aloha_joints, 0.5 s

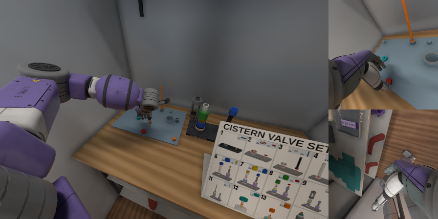R joints -22 30 -10 104 -100 42 -117, 140 -107 677, 11 99 -12, 17 -14 -97, 96, tips 15 -12 123, 21 106 124, 4 106 125, -13 107 122. L joints 123 68 -117 115 52 -89 122, 462 386 922, 1 0 -100, -35 -94 0, 48, tips 15 -15 125, 24 -78 125, 6 -78 125, -10 -41 66. Torso joints 442. Base. Head 35 37. Camera 153 50 1339, 65 45 -61, 57 -82 0
[2.143, 1.188, -2.041, 1.999, 0.902, -1.556, 2.128, 0.50, 0.015, -0.015, 0.125, 0.024, -0.078, 0.125, 0.006, -0.078, 0.125, -0.010, -0.041, 0.066, -0.379, 0.525, -0.168, 1.811, -1.747, 0.734, -2.034, 1.00, 0.015, -0.012, 0.123, 0.021, 0.106, 0.124, 0.004, 0.106, 0.125, -0.013, 0.107, 0.122, 0.442, 0.000, 0.000, 0.000, 0.610, 0.653]

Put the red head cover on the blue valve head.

[2.065, 1.220, -2.063, 1.978, 0.845, -1.514, 2.187, 0.49, 0.015, -0.015, 0.125, 0.024, -0.078, 0.125, 0.006, -0.078, 0.125, -0.010, -0.041, 0.066, -0.378, 0.525, -0.169, 1.808, -1.747, 0.734, -2.035, 1.00, 0.015, -0.012, 0.123, 0.021, 0.106, 0.124, 0.004, 0.106, 0.125, -0.013, 0.107, 0.122, 0.442, 0.000, 0.000, 0.000, 0.609, 0.653]
